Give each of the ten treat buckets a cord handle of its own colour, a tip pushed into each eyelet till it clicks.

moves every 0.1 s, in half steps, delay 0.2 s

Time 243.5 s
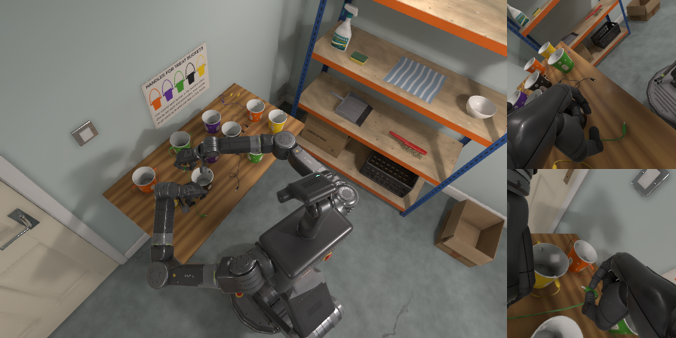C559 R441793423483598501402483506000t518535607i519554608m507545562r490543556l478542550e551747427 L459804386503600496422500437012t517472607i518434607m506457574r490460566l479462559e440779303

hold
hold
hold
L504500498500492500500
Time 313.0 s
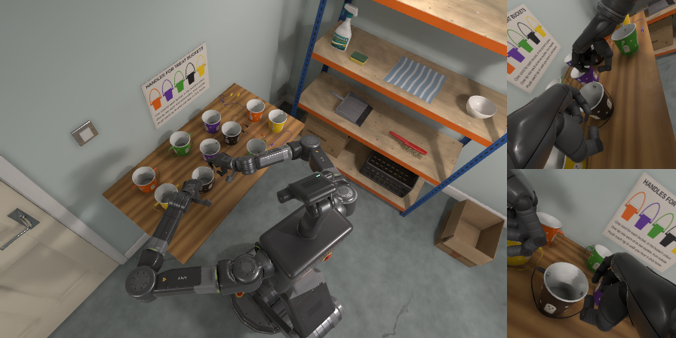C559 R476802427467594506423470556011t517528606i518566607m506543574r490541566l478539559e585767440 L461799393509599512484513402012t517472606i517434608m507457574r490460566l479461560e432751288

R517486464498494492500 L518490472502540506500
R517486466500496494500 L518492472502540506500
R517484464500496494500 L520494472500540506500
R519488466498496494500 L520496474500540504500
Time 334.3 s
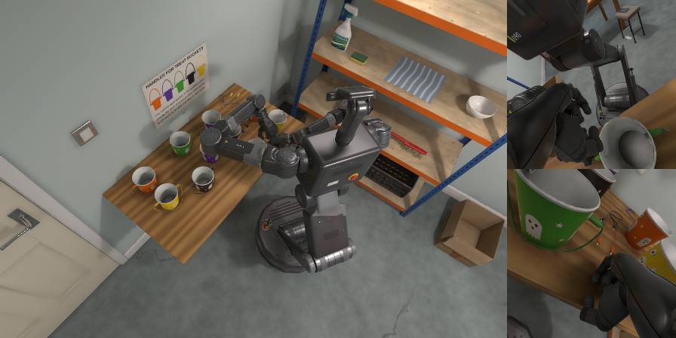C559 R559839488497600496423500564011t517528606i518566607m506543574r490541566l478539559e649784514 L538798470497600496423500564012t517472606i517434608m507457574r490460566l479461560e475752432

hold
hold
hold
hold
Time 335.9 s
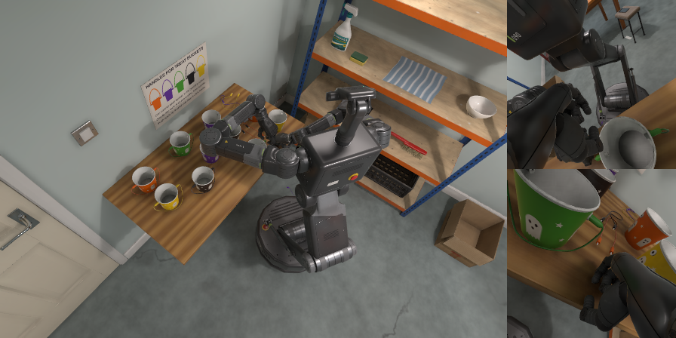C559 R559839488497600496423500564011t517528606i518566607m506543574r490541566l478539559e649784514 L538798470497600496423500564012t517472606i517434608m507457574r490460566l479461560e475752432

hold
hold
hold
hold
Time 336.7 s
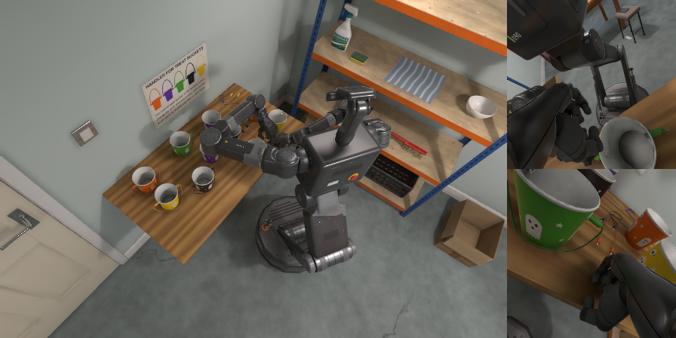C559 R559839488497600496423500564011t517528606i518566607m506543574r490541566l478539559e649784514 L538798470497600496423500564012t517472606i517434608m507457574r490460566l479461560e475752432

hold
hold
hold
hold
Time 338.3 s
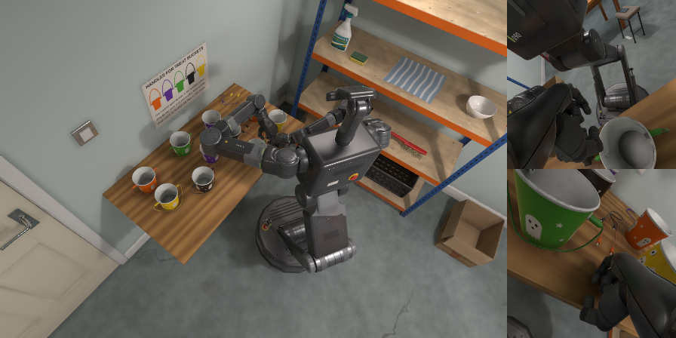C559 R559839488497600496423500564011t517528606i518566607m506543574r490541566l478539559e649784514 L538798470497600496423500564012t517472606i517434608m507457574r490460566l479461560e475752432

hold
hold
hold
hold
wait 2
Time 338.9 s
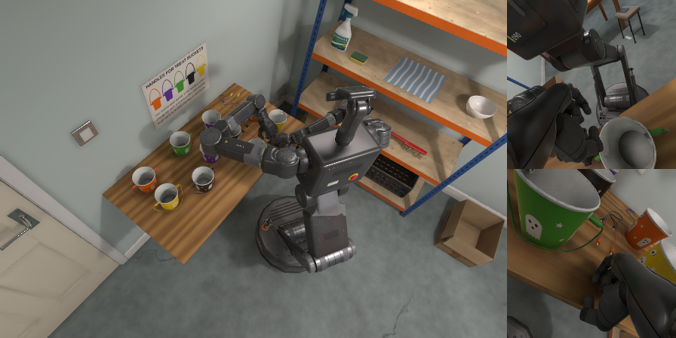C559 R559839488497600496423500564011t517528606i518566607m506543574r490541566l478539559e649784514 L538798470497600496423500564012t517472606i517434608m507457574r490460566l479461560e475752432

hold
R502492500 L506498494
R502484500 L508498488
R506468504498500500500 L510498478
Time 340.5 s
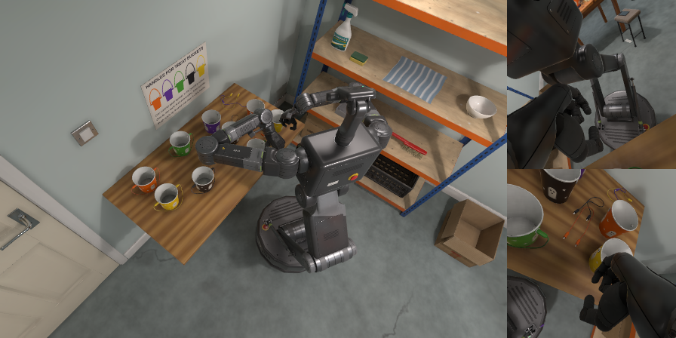C559 R572805500523594476433533566011t517528606i518566607m506543574r490541566l478539559e652760523 L546798448497600496423500564012t517472606i517434608m507457574r490460566l479461560e472752421

hold
R502498500 L502498498
hold
hold
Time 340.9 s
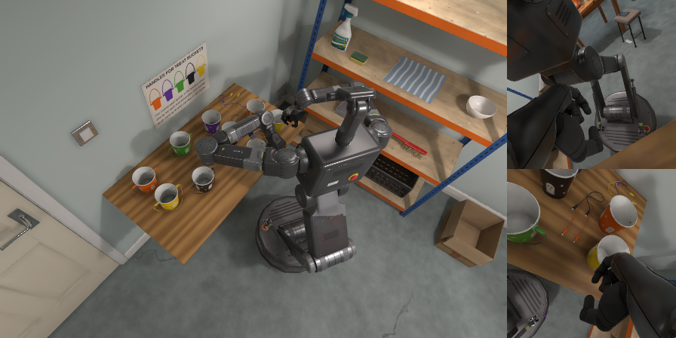C559 R573802501527593473434538565011t517528606i518566607m506543574r490541566l478539559e651758524 L547798446497600496423500564012t517472606i517434608m507457574r490460566l479461560e472752420

hold
hold
R502500500
hold
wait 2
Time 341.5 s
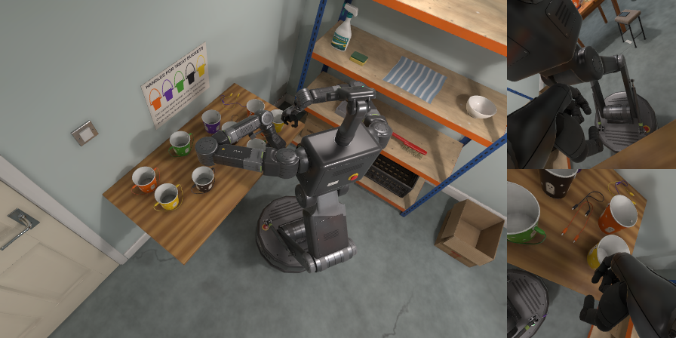C559 R573803501527593473434538566011t517528606i518566607m506543574r490541566l478539559e651758524 L546798446497600496423500564012t517472606i517434608m507457574r490460566l479461560e472752420

B498501503
B493503513
B485505527
B477507541
B470509552
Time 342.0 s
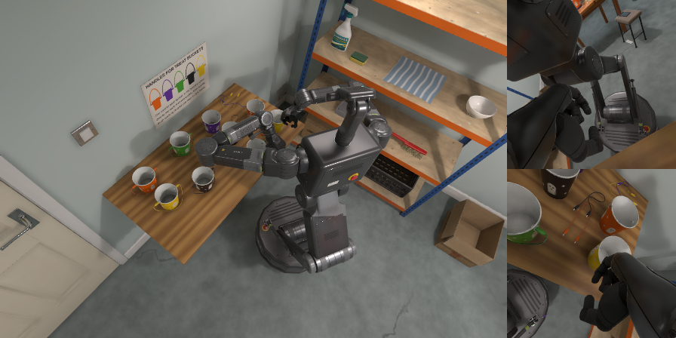C559 R572803500527593474434538564011t517528606i518566607m506543574r490541566l478539559e650758523 L546798445497600496422500563012t517472606i517434608m507457574r490460566l479461560e472752417

B465511561
B461512568
B458512572
B457512574
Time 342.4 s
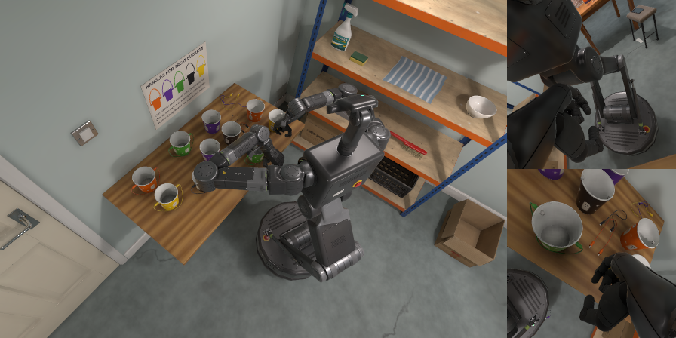C559 R561803481531593478425538554011t517528606i518566607m506543574r490541566l478539559e635758516 L544798422498600496414500551012t517472606i517434608m507457574r490460566l479461560e474752384

B459512572
B462511567
R502500504 B466510559
B472508550
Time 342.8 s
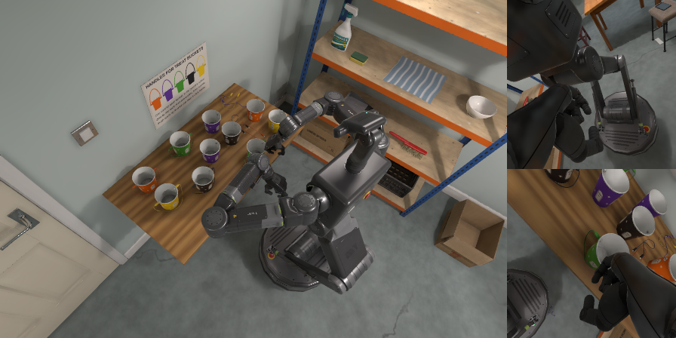C559 R551803451535593486415538536011t517528606i518566607m506543574r490541566l478539559e615758501 L547798389499600495405500530012t517472606i517434608m507457574r490460566l479461560e487752338

B479507539
B486505525
B494502511
hold
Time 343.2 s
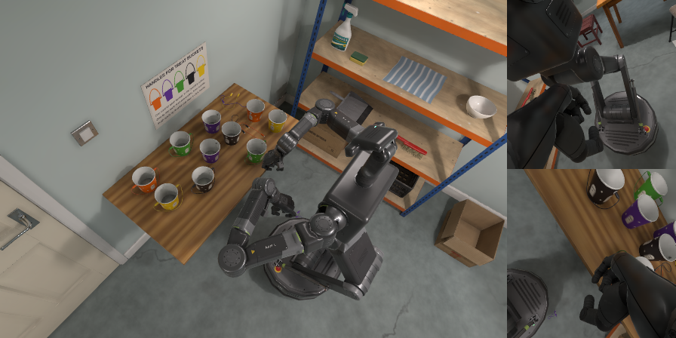C559 R548803429536593491410537522011t517528606i518566607m506543574r490541566l478539559e604758489 L554798367499600495401500515012t517472606i517434608m507457574r490460566l479461560e503752308

hold
hold
hold
hold
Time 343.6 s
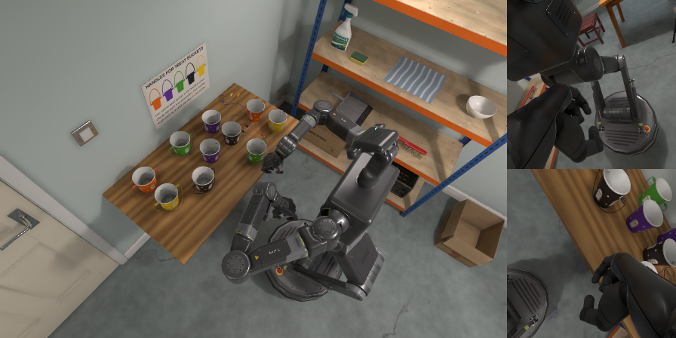C559 R548803427537593492410538521011t517528606i518566607m506543574r490541566l478539559e602758487 L555798366499600495401500513012t517472606i517434608m507457574r490460566l479461560e505752304

hold
hold
hold
hold
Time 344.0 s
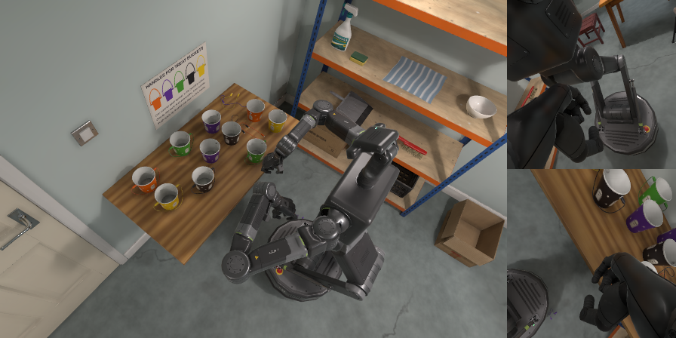C559 R548803426537593492410538521011t517528606i518566607m506543574r490541566l478539559e602758487 L554798365499600495401500513012t517472606i517434608m507457574r490460566l479461560e505752304

hold
hold
hold
hold
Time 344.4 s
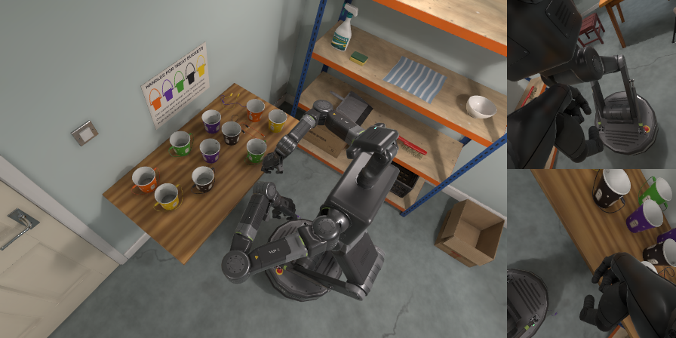C559 R548803427537593492410538521011t517528606i518566607m506543574r490541566l478539559e602758487 L554798365499600495401500513012t517472606i517434608m507457574r490460566l479461560e505752304

hold
hold
hold
hold
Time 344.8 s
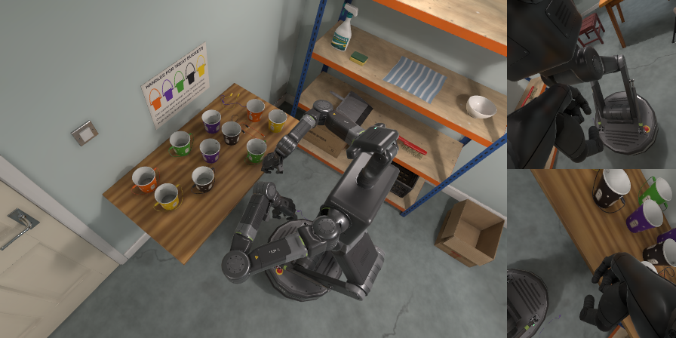C559 R548803427537593492410538521011t517528606i518566607m506543574r490541566l478539559e602758487 L554798365499600495401500513012t517472606i517434608m507457574r490460566l479461560e505752304

hold
hold
hold
hold
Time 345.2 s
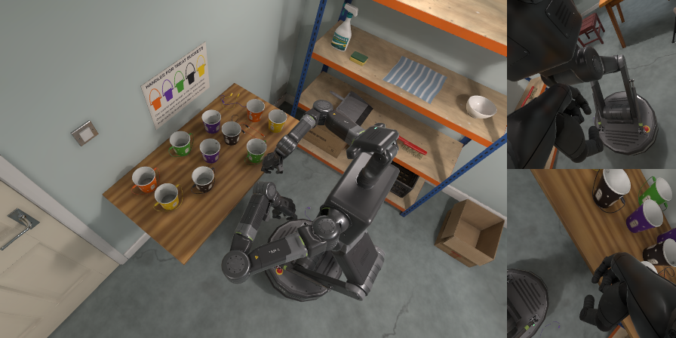C559 R548803427537593492410538521011t517528606i518566607m506543574r490541566l478539559e602758487 L554798365499600495401500513012t517472606i517434608m507457574r490460566l479461560e505752304

hold
hold
hold
hold
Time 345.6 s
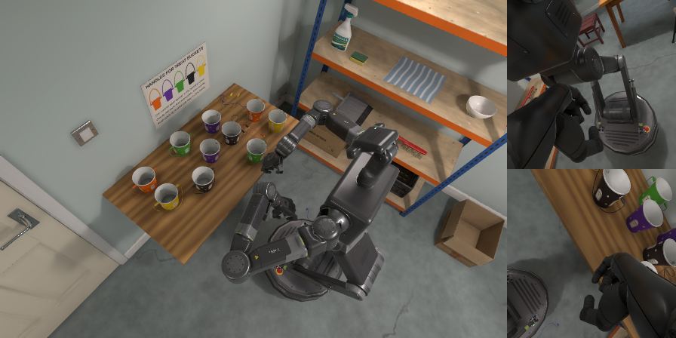C559 R548803427537593492410538521011t517528606i518566607m506543574r490541566l478539559e602758487 L554798365499600495401500513012t517472606i517434608m507457574r490460566l479461560e505752304

hold
hold
hold
hold
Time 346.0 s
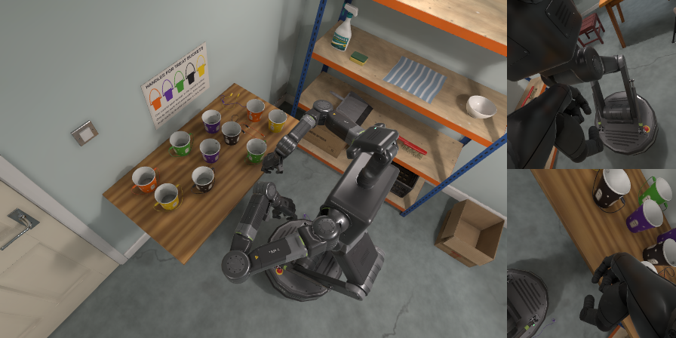C559 R548803427537593492410538521011t517528606i518566607m506543574r490541566l478539559e602758487 L554798365499600495401500513012t517472606i517434608m507457574r490460566l479461560e505752304

hold
hold
hold
hold
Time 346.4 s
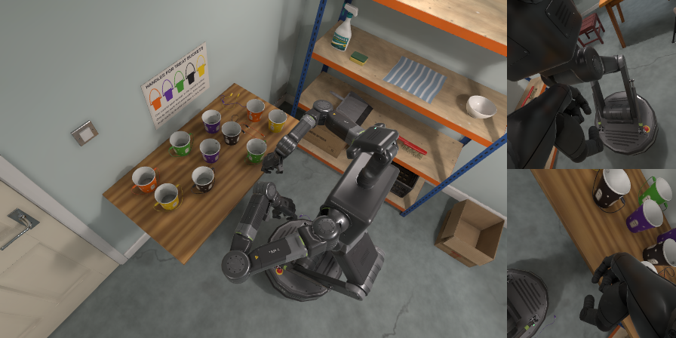C559 R548803427537593492410538521011t517528606i518566607m506543574r490541566l478539559e602758487 L554798365499600495401500513012t517472606i517434608m507457574r490460566l479461560e505752304

hold
hold
hold
R510502510500502500500 L498502502
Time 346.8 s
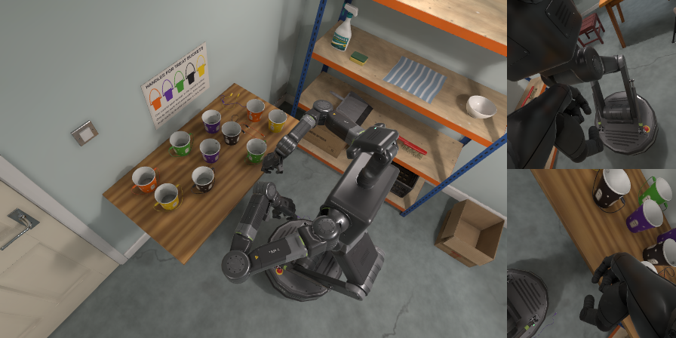C559 R548803427537593492410538521011t517528606i518566607m506543574r490541566l478539559e602758487 L554798365499600495401500513012t517472606i517434608m507457574r490460566l479461560e505752304

R520506520500506500500 L490506504500498500500
R535514535502512502500 L480514506500496500500
R547520551502516502500 L472518510500494500500
R561528567504520504500 L464526513500492500500
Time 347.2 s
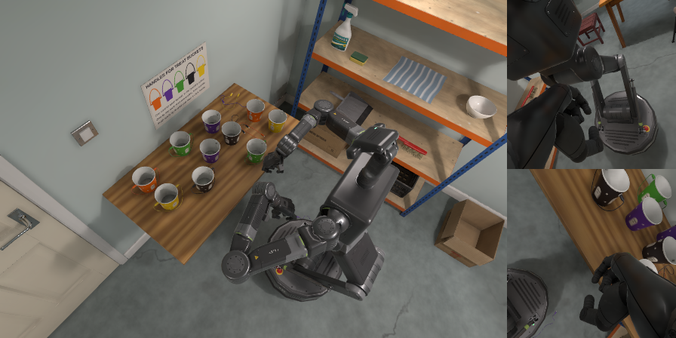C559 R549804428537593491410538522011t517528606i518566607m506543574r490541566l478539559e604758488 L553799366500600495401500513012t517472606i517434608m507457574r490460566l479461560e505753303

R571532577504522502500 L458528515502492500500
R575532581504524502500 L456532515502492500500
R575532581504524502500e611502532 L454532515502492500500
R573534579504524504500e614498524 L454532515500492500500
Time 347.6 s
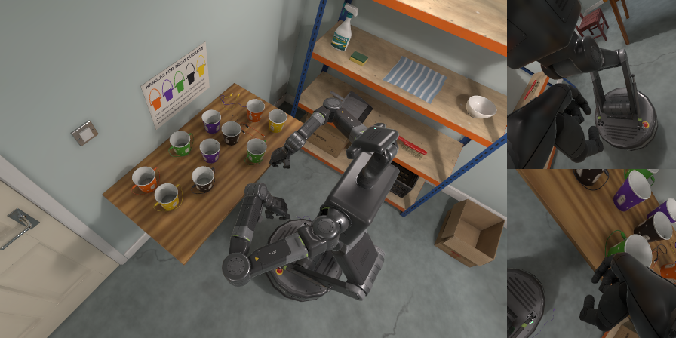C559 R560809440533594489413535534011t517528606i518566607m506543574r490541566l478539559e619761495 L546804368501600495400501508012t517472606i517434608m507457574r490460566l479461560e506754302

R573534579504524504500e616496516 L454530515500492498500
R573534579504524502500e614494508 L456532515502492500500
R573534579504526502500e612490502 L458534513502490500500
R571538571504526502500 L466538509502490500500
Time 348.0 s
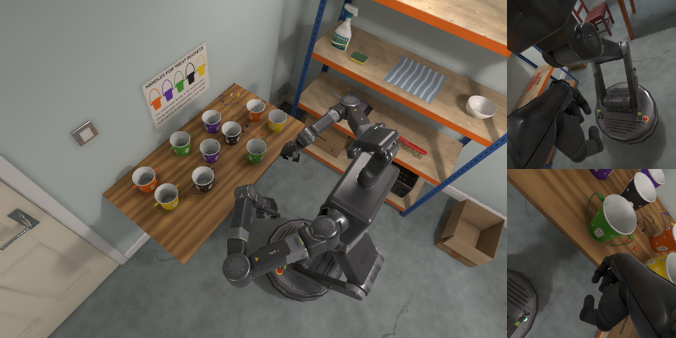C559 R574816456529595486419532549011t517528606i518566607m506543574r490541566l478539559e642761501 L537810371502600496400502503012t517472606i517434608m507457574r490460566l479461560e506756302

R569544565506528504500 L474542504502490498500
R567554553506530504500 L484550500502488498500
R563562543506534504500 L492554496502486500500
R561570533506536504500 L498558494502486500500e508512490
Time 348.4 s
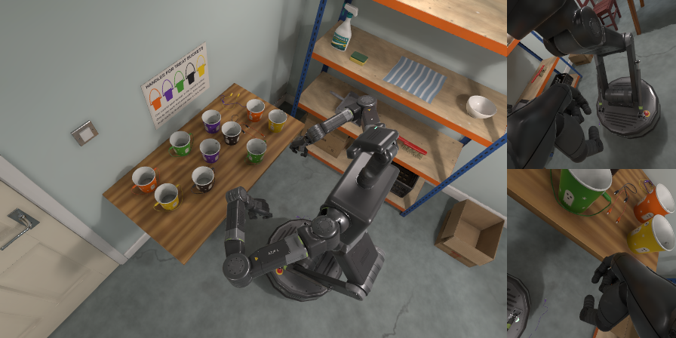C559 R590825472524596484431528566011t517528606i518566607m506543574r490541566l478539559e667760499 L529819373504600498400503495012t517472606i517434608m507457574r490460566l479461560e507760302

R558574529506536504500 L498558492502486498500
R560578527506538504500 L498558494502486498500
R558580525506538504500 L500558492502486498500
R556580517506538504500 L500556494502486500500
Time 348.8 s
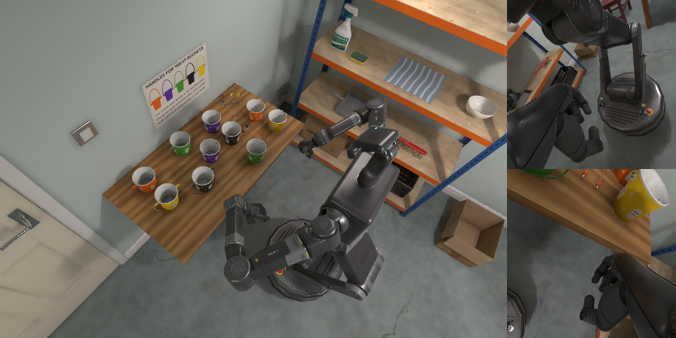C559 R600838478518597482446525580011t517528606i518566607m506543574r490541566l478539559e675760497 L529829372504600499401504487012t517472606i517434608m507457574r490460566l479461560e508762300

R554584509506538504500 L498558492502484500500
R552588497508538504500 L498558494502486498500
R550592487508538504500e486546490 L500558494502486498500
R546596479506538506500e480554488 L500558494502486498500
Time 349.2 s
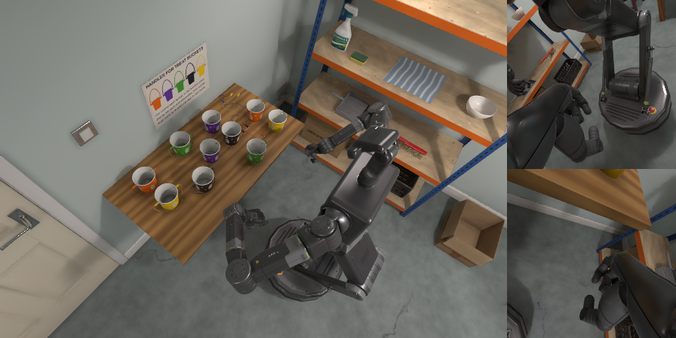C559 R611854482510598482468520593011t517528606i518566607m506543574r490541566l478539559e679764494 L529841371505600500403505477012t517472606i517434608m507457574r490460566l479461560e510766299

R544596477506536506500 L500558492502486498500
R540586477506534504500 L498552494502488498500
R536574479506530502500 L498544496502488500500e504512502
R526554486504522502500 L500532496502492500500
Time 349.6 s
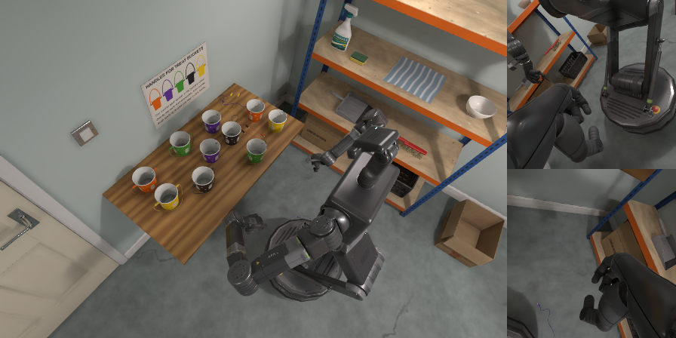C559 R622876478502599485495515599011t517528606i518566607m506543574r490541566l478539559e675778491 L529855370508600502406508466012t517472606i517434608m507457574r490460566l479461560e512772298

R516534492502514502500 L500520498502494500500
R508516496 L500510498
hold
hold
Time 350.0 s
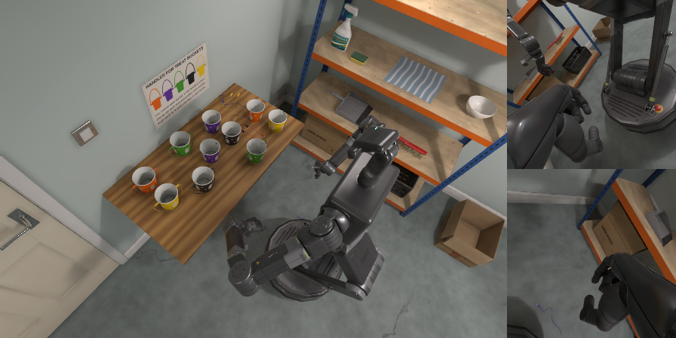C559 R626886476499599488508512599011t517528606i518566607m506543574r490541566l478539559e674783488 L528861369508600503408508461012t517472606i517434608m507457574r490460566l479461560e513773298

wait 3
R496498500
L498500500
hold
hold
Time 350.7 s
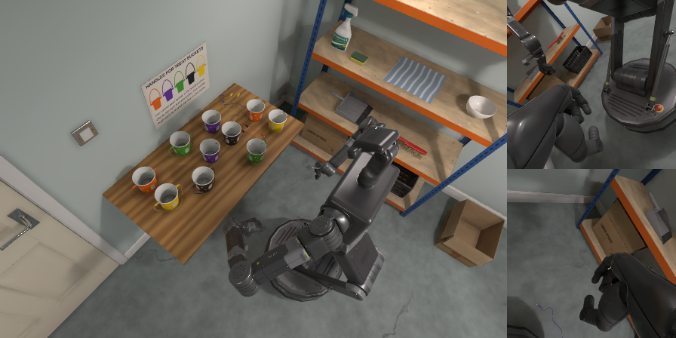C559 R626886475499599488509512599011t517528606i518566607m506543574r490541566l478539559e674784488 L528861369507600504408508461012t517472606i517434608m507457574r490460566l479461560e513773298

L500498502
hold
B499504500
B496512500
B494520501
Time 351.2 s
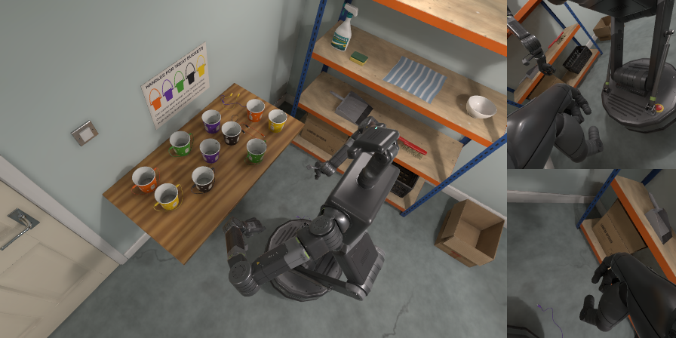C559 R626886475499599488509512599011t517528606i518566607m506543574r490541566l478539559e674784488 L528861369507600503408508461012t517472606i517434608m507457574r490460566l479461560e513773298

B495519501
hold
hold
hold
